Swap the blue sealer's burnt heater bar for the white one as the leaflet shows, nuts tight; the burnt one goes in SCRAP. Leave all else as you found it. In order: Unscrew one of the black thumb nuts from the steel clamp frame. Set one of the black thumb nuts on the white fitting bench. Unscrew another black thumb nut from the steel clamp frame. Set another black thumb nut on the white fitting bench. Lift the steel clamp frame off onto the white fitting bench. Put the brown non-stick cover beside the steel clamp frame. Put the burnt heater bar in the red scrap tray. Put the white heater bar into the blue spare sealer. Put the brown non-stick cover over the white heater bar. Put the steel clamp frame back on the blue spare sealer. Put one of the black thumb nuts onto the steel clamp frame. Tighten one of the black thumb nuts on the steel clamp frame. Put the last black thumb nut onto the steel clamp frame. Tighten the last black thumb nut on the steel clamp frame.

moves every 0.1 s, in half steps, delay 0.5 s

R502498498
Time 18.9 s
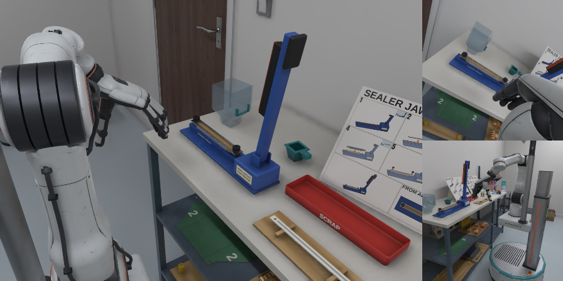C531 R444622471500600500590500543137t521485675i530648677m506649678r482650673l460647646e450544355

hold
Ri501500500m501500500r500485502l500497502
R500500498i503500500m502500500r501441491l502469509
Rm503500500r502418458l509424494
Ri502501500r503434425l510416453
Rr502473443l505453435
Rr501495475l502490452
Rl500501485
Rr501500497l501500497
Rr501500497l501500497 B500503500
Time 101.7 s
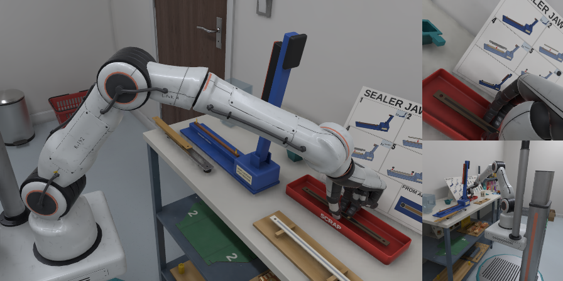C531 R585656435505600501582496557015t522548676i533584678m509585678r485561579l469560573e460561421

R498494500
R498478500
R498458500r501500500l499500500
R494432497t500499500m500499500r501500504l499499502
R489416493i500501500r501497508l501496505
R475416475t500498500r499498505l501498504
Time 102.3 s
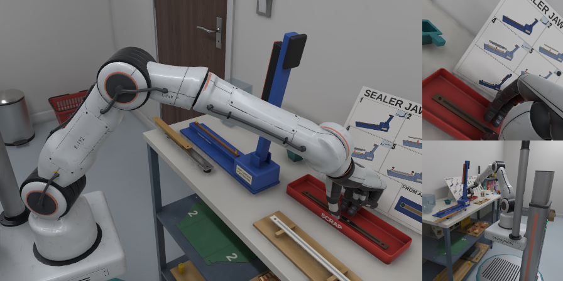C531 R585656435505600501582496557020t522547676i533587678m509588677r485561579l469560573e460561421

R459432454r499498507l502498507
R443456438502502502500r500498507
R432480429r500498505l501499505
R429496424502502502500r500500503
R431502427l500500502
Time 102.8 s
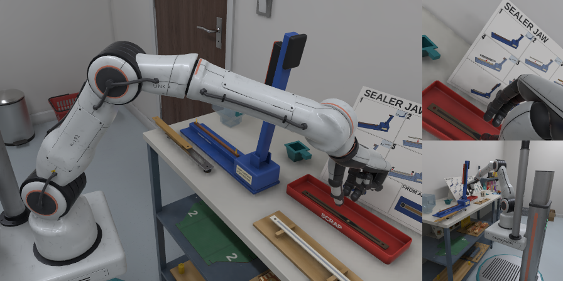C531 R584641433505600501582495557022t521545676i533588678m509589678r487559585l469557577e456558421

R434514431501502504500r500500501
R442532436
R459554454
R477568475
R489560491
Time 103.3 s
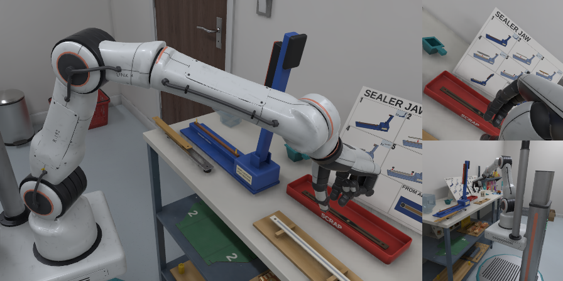C531 R568633415506600502583494556023t521544676i533588678m509588678r486557593l470555584e442551418

R494542499
R498522502
hold
R498498500
hold
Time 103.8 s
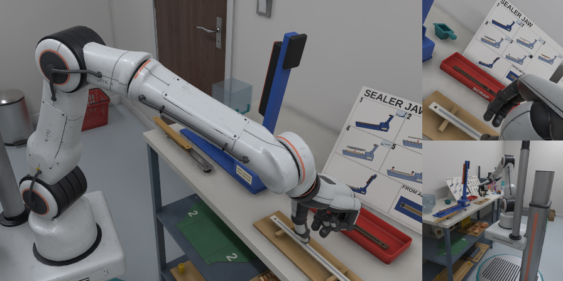C531 R557645403504600503583495555023t521544676i533588678m509588678r486557594l469555585e437550415

R498500500t500497500i500504500m500504500
R500514500
R502528500
R500534500
R498526500
R498512500
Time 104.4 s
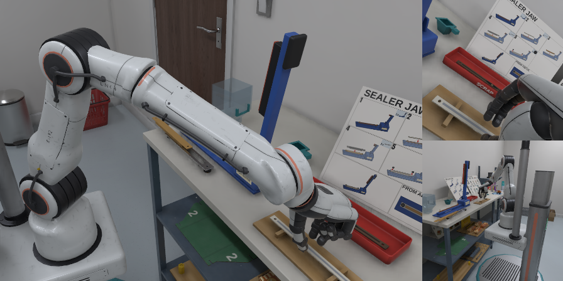C531 R556649403504600502583496555024t521544676i533589678m509589678r486557594l469555585e439550414

hold
Rt500499501
hold
Rt500502500i500498500m500498500
R498502502t500507500i500492500m500492500
